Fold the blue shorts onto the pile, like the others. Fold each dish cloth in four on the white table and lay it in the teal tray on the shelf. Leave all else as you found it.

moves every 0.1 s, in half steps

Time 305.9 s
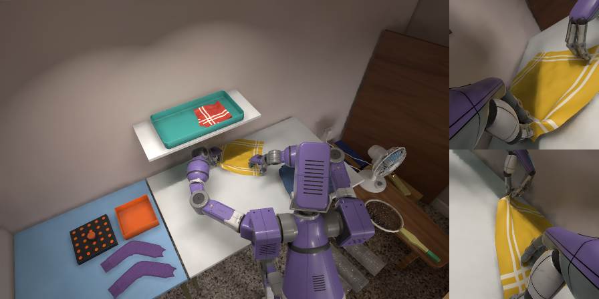C547 R536823508498600502432497573058t515510625i521583626m504584626r487584621e627763474 L480818523508599511443514419000t516461625i522448626m509448626r487453622e463780427

R496500502
R496500502
R496498502
hold
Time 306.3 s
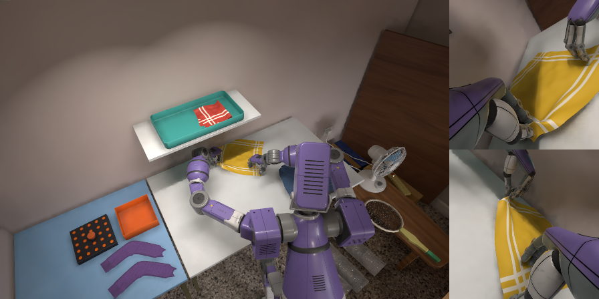C547 R535822508498600502432497573058t515510625i521583626m504584626r487584621e626764474 L480818523508599511443514419000t516461625i522448626m509448626r487453622e463780427

R498500502
hold
hold
hold
R502506498498500498500
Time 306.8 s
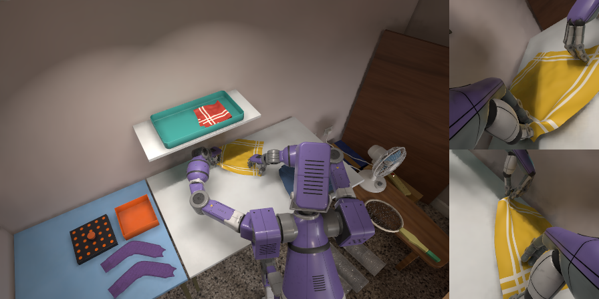C547 R535822508498600502432497573058t515510625i521583626m504584626r487584621e626764474 L480818523508599511443514419000t516461625i522448626m509448626r487453622e463780427

R504512498
R502516498498500498500
R500514500
R500508500
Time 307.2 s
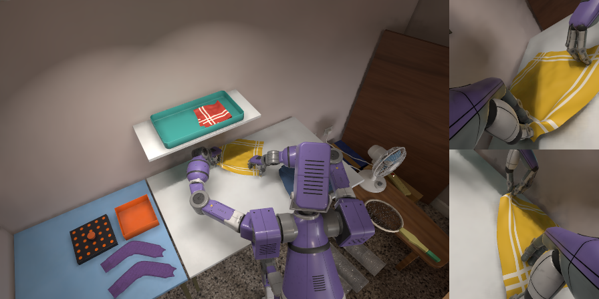C547 R535825508499600501432499573058t515510625i521583626m504584626r487584621e626765474 L480818523508599511443514419000t516461625i522448626m509448626r487453622e463780427

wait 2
R502504500t500503500i500498500m500497500r500497500
R504504498t500508500i500492500m500491500r500492500
R504504496t500512500i500489500m500488500r500488500
R504504496i500488500m500488500r500488500
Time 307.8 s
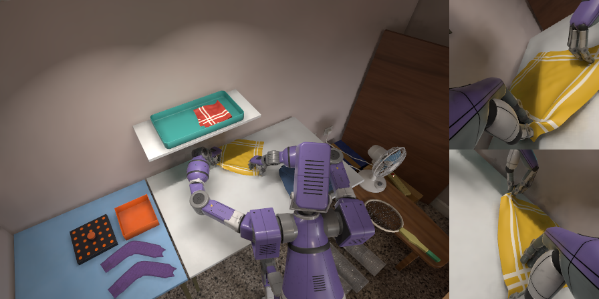C547 R536825507499600501432499573047t515514625i521576626m504577626r487577622e626765474 L480818523508599511443514419000t516461625i522448626m509448626r487453622e463780427

R504506498t500510500i500494500m500494500r500495500
R504506498t501504500i500496500m500496500r500497500
R504506498t500504500
R504506498t501506499i500494499m500497499r500495500
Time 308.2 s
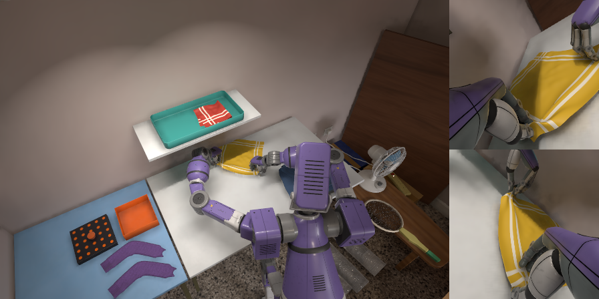C547 R536825507499600501432499573034t515521625i521570626m504570626r487571622e627765474 L480818523508599511443514419000t516461625i522448626m509448626r487453622e463780427

R504506496t502520495i500486496m500493497r500492500
R504506496t503527492i500482495m500490497r500492500
R504504498t501516495i500490497m500494498r500494500
R504500498t500501500i500498500m500497500r500496500
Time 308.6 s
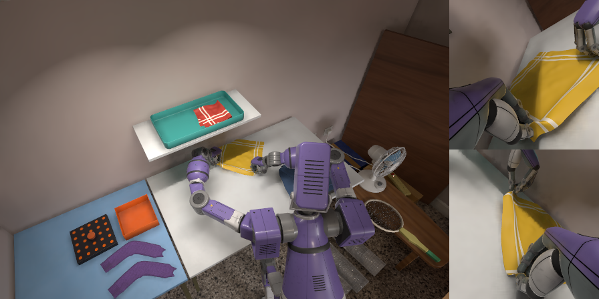C547 R537826506499600501432499573003t517541620i521556623m504561623r487562622e628765474 L480818523508599511443514419000t516461625i522448626m509448626r487453622e463780427

Rt499495502i500500501m500500501r500496500
Rt499493503i500501502m500501502
R500500500t499494502m500500501r500497500
Rt500495502r500497500
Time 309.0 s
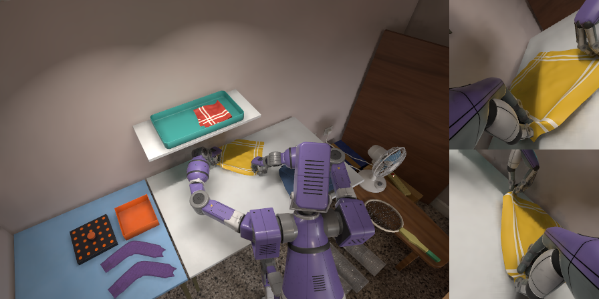C547 R537825506499600501432499573009t515535622i521557624m504561624r487558622e628765474 L480818523508599511443514419000t516461625i522448626m509448626r487453622e463780427

Rm500499500
Rt500497501
Rm500499501r500499500
hold
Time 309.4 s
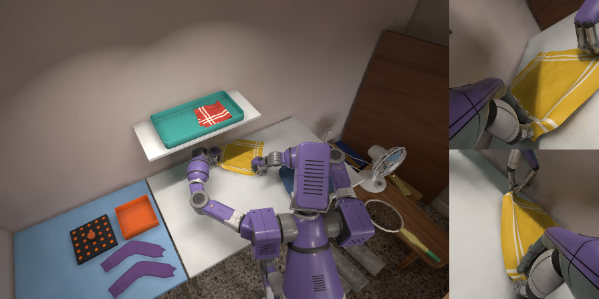C547 R537825506499600501432499573011t515533623i521557625m504561625r487555622e628765474 L480818523508599511443514419000t516461625i522448626m509448626r487453622e463780427

Rt500497501r500499500 L504500500
L514498495
L524496492
Rr500499500 L527496490
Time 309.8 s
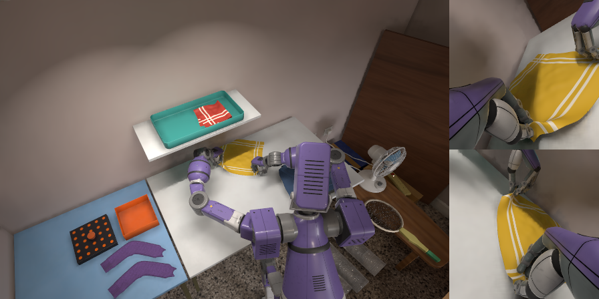C547 R537825506499600501432499573012t515532624i521557625m504560625r487555622e628765474 L483818522508599511443514419000t516461625i522448626m509448626r487453622e462779426

R500502500 L527496492
R500496498 L525496492
R500490498502500502500e504486498 L527496492
R500486500e506484498 L527494490
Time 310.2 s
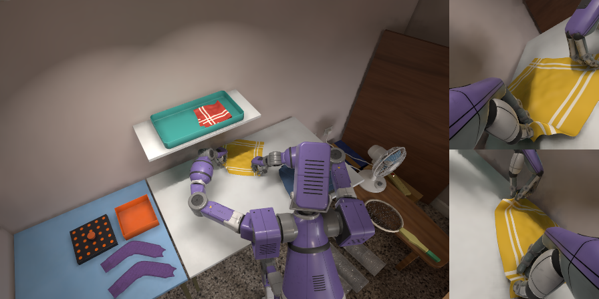C547 R537824505499600501432498573013t515531624i521557625m504560625r487554622e628764474 L488817521508599511443514419000t516461625i522448626m509448626r487453622e461779424

R500488500i500505501m500502500r500505500e502494500 L524496492
R500494500t500495501i500511501m500508500r501511500
Rt500494501m500508500
Rt500495500i500507500r500510500
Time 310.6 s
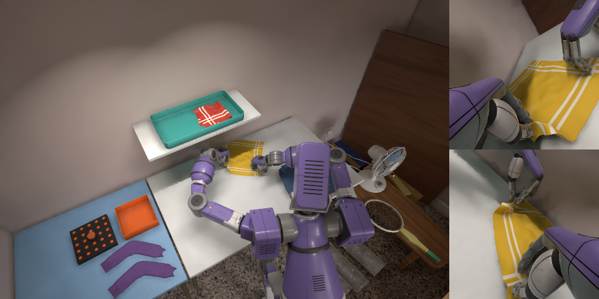C547 R537822506498600502432497573026t515526625i521567626m504567625r488564622e629763474 L491816520508599511443514419000t516461625i522448626m509448626r487453622e461779424

Rr500507500
Rt500500499i500500499r500503500
Rt500495500i500505500m500505500r500507500
R500498500t500494500m500506500
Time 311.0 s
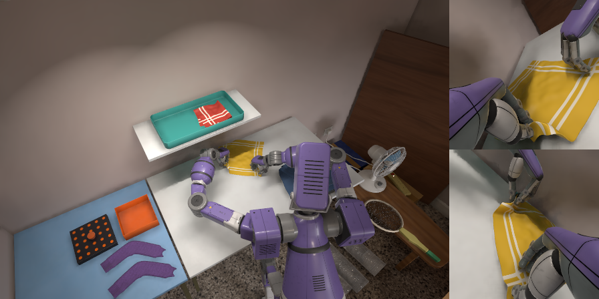C547 R537823506498600502432497573032t515523624i521571625m504571625r488571622e629763474 L491816520508599511443514419000t516461625i522448626m509448626r487453622e461779424

hold
R498498502i500502500
hold
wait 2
R498500502
